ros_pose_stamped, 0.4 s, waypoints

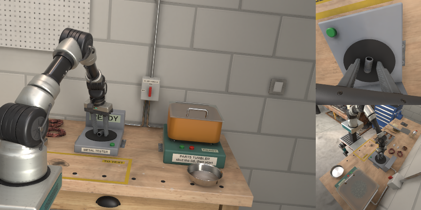R 660 -129 62, 24 -9 -97, 34 94 0, 48. Camera -882 -362 695, 96 -2 -29, 1 -100 10
pose: {position: {x: 0.6598, y: -0.1294, z: 0.0619}, orientation: {x: 0.172, y: 0.976, z: -0.023, w: 0.128}}
gripper: {position: 0.0484}

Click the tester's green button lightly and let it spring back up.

pose: {position: {x: 0.6188, y: -0.1527, z: 0.1116}, orientation: {x: 0.173, y: 0.976, z: -0.023, w: 0.129}}
gripper: {position: 0.0084}
